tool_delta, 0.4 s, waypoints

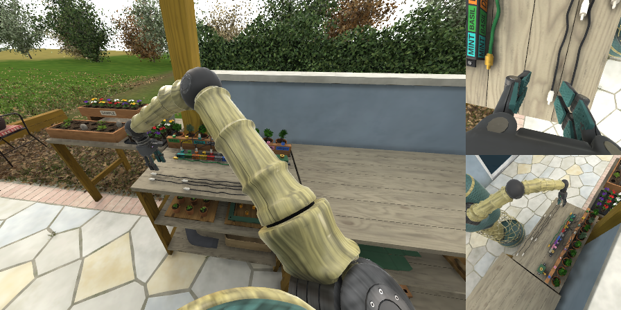R -426 544 691, 14 99 7, -24 10 -97, 56. Base. Head -36 35. Camera 615, 0 57 82, 100 0 0

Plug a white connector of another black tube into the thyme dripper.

R488523509488487494500 B500500500
